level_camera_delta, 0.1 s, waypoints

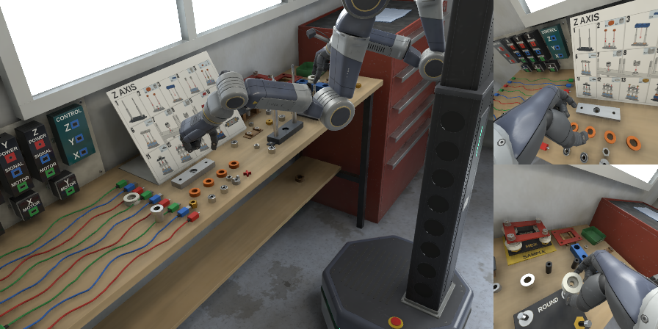R 206 588 1575, -34 94 0, 0 0 100, 24, tips 15 18 124, 15 69 125, 7 44 66, -10 42 59, -22 41 54. L -172 564 1054, 2 94 35, 100 0 -7, 35, tips 15 -12 125, 15 -81 126, 6 -43 74, -10 -40 66, -22 -39 60. Base. Camera 698, -4 51 86, 100 8 0

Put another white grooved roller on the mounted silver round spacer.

R501500501500500500485t501504500i500496499m500500499l501500499 L487523454499502501501t500501500m500500499r500500500l501499499 B500500500
